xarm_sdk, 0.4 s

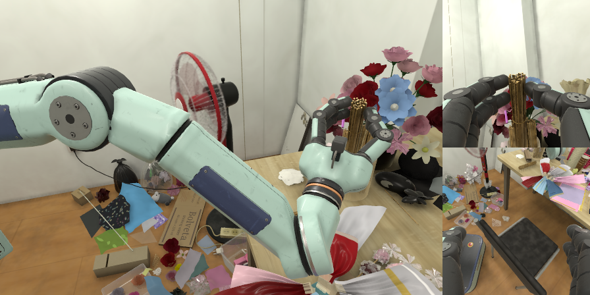R 528 -73 1031, 3 75 -66, 100 2 7, 152, tips 0 -92 177, 15 90 178, -15 90 178. L 699 739 1067, -3 95 31, 100 4 -3, 21, tips 0 23 176, 15 -20 178, -15 -20 178. Camera 786 193 1346, -50 66 -56, 83 56 -8
right.set_servo_cartesian([528.1, -73.5, 1030.7, 174.0, -48.5, 95.8])
right.set_gripper_position(850)
right.move_thumb(0.0, -91.8, 176.7)
right.move_index(15.2, 90.1, 178.2)
right.move_middle(-15.2, 90.1, 178.2)
left.set_servo_cartesian([699.3, 738.6, 1067.3, -5.2, -71.8, -82.9])
left.set_gripper_position(114)
left.move_thumb(0.0, 23.2, 176.0)
left.move_index(15.2, -19.8, 177.9)
left.move_middle(-15.2, -19.8, 178.0)

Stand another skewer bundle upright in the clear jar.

right.set_servo_cartesian([527.9, -73.8, 1030.8, 174.0, -48.5, 95.9])
left.set_servo_cartesian([693.0, 765.9, 1057.8, 2.8, -71.2, -89.1])
left.set_gripper_position(34)
left.move_thumb(0.0, 3.4, 168.6)
left.move_index(15.2, -5.2, 172.5)
left.move_middle(-15.2, -3.9, 172.0)
